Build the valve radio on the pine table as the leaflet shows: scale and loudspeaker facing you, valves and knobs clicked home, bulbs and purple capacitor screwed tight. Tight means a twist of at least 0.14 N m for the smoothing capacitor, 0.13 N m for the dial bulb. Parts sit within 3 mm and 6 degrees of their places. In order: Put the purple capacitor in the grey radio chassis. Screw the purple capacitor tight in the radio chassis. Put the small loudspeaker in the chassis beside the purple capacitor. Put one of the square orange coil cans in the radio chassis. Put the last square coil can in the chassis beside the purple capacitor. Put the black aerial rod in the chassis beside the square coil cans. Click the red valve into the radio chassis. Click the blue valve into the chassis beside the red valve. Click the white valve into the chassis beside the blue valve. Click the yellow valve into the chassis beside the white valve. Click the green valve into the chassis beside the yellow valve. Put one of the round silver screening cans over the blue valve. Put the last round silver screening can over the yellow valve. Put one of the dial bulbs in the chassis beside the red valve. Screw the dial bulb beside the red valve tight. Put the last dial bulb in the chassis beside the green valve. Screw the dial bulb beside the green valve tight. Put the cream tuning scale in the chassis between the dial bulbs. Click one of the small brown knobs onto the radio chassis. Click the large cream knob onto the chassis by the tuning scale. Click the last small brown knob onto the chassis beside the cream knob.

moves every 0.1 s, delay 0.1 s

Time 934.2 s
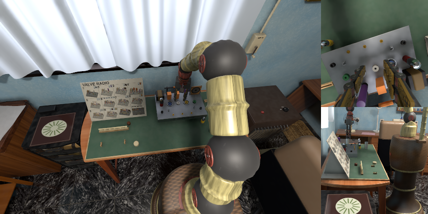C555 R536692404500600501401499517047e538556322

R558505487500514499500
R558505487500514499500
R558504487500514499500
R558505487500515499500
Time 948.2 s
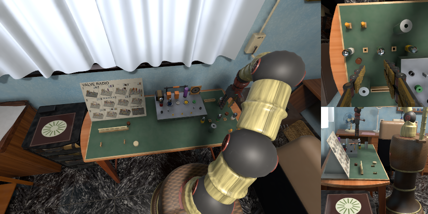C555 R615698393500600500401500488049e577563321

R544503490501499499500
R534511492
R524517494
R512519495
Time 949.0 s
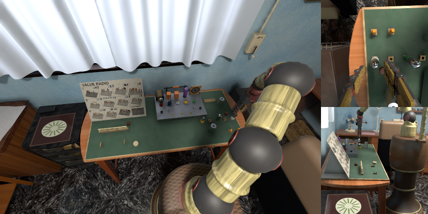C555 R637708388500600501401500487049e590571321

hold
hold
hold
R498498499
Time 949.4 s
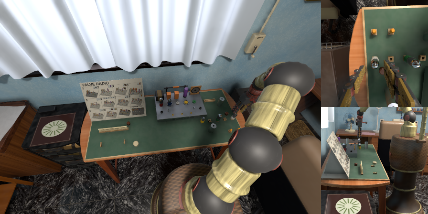C555 R637708388501600501401501487049e590571322

hold
hold
hold
R499504498
R499511498
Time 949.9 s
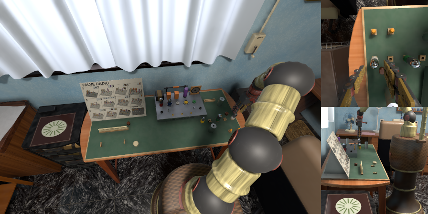C555 R637708388501600501401501487049e590571322

R499519498500501500500
R500521499
R499518498
R499511498
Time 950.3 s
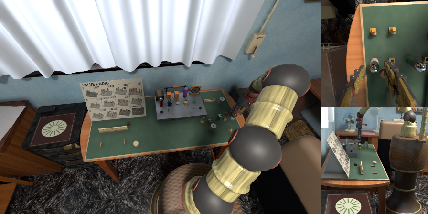C555 R637715388500600501401500488049e591576324

R499504499
hold
hold
R499498499500500500468
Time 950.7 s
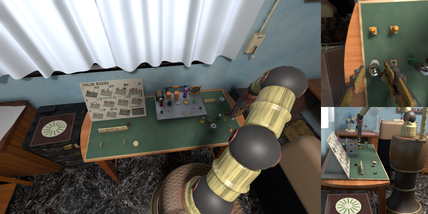C555 R637718388501600501401501488049e592578325

hold
hold
hold
hold
hold
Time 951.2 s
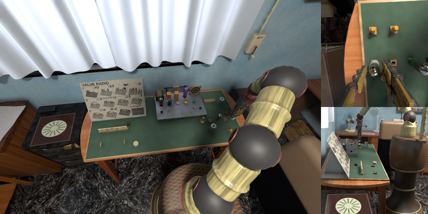C555 R637719388500600501401500488035e592578325

hold
hold
hold
hold
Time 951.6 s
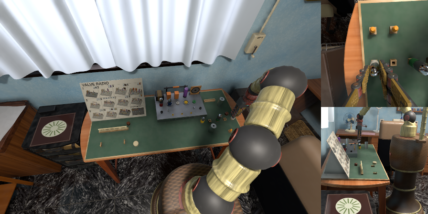C555 R637718388500600501401500488025e592578325

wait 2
R500490499
R499481499
R493474501
R484473502
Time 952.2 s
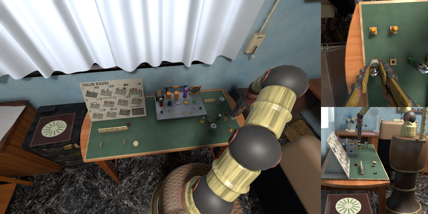C555 R637715388501600501401501488025e591576323

R472475506
R461478509
R451484512
R447488513
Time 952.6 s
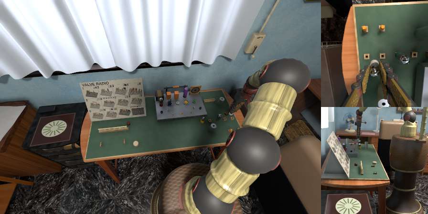C555 R627706391501600501401501488025e584568322

R445490513
R446490514
R445491513
R445491514
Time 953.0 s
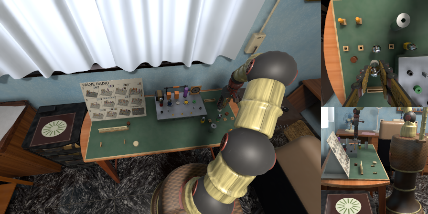C555 R605702396501600501401501488025e572564323

R445492514
R445492514
R445491513
R445491513
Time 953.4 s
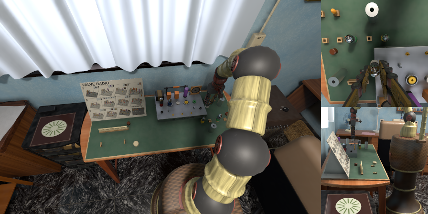C555 R583699403501600501401501488025e561562325

R445491514
R445492514
R445492514
R446494513
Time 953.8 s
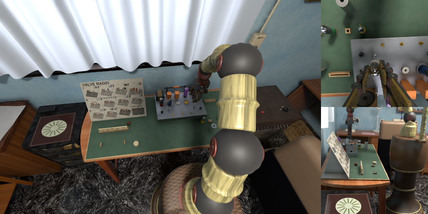C555 R560696409501600501401501488025e551561327

R450497512
R457501511
R467508508
R476512506
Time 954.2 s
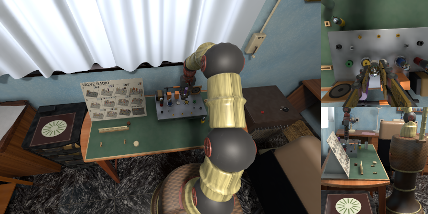C555 R540696414501600501401501488025e541563330

R487515502
R495513500
R500507499
hold
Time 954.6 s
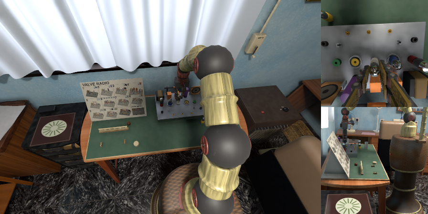C555 R533702415500600501401500488025e538566333

hold
R501498499
hold
hold
R501498499
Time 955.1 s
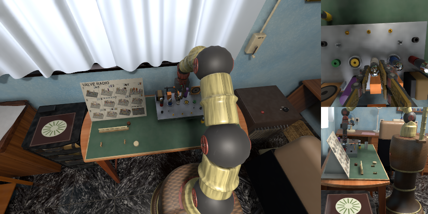C555 R533703415500600501401500488025e538567333

hold
R501498499
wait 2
R501501499
R501503498
R500503498
